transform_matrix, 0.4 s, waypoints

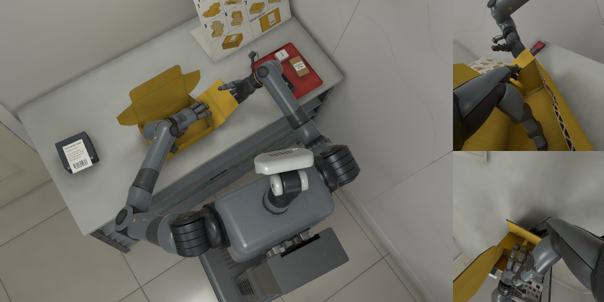R 570 -111 104, 9 100 -3, 1 -3 -100, 96, tips 17 -13 122, 29 106 123, 6 107 125, -18 107 121. L 537 24 27, 14 -30 -94, -19 93 -32, 96, tips 16 32 110, 31 -124 110, 6 -127 110, -20 -123 110. Base. Camera -85 245 1572, 28 -18 -94, -44 -90 4
right matrix: 0.996 0.010 0.087 0.570 -0.086 -0.031 0.996 -0.111 0.012 -0.999 -0.030 0.104; gripper: 0.096; thumb: 0.017 -0.013 0.122; index: 0.029 0.106 0.123; middle: 0.006 0.107 0.125; ring: -0.018 0.107 0.121
left matrix: -0.972 -0.189 0.143 0.537 -0.224 0.927 -0.301 0.024 -0.076 -0.325 -0.943 0.027; gripper: 0.096; thumb: 0.016 0.032 0.110; index: 0.031 -0.124 0.110; middle: 0.006 -0.127 0.110; ring: -0.020 -0.123 0.110
base: 0.000 0.000 0.000

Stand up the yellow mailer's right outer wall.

right matrix: 0.996 -0.011 0.093 0.568 -0.091 0.087 0.992 -0.085 -0.019 -0.996 0.085 0.124; middle: 0.006 0.108 0.125; ring: -0.018 0.106 0.121
left matrix: -0.972 -0.186 0.141 0.537 -0.223 0.920 -0.323 0.025 -0.070 -0.346 -0.936 0.021; thumb: 0.016 0.028 0.113; index: 0.031 -0.122 0.112; middle: 0.006 -0.125 0.112; ring: -0.020 -0.122 0.112
